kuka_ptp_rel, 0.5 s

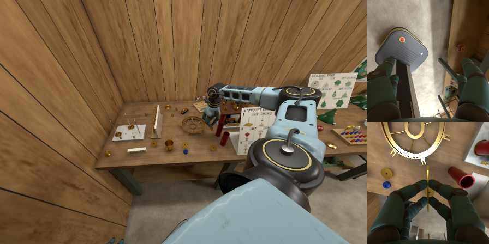R joints 78 88 -95 89 -90 72 -67, 399 -531 922, 1 1 -100, -37 -93 -1, 0, tips 19 -7 130, 19 7 131, -19 7 131, -19 -7 131. L joints -42 12 0 132 -150 81 -40, 239 171 793, 11 -37 -92, 67 -65 34, 112, tips 19 66 131, 19 -66 131, -19 -66 131, -19 66 131. Torso joints 756. Base. Head -42 45. Camera 112 -56 1458, 53 -47 -71, -67 -74 0

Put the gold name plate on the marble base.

R: PTP_REL {A1 1.99, A2 0.74, A3 2.61, A4 0.57, A5 0.03, A6 4.61, A7 7.44}
R: GRIP(0.3)
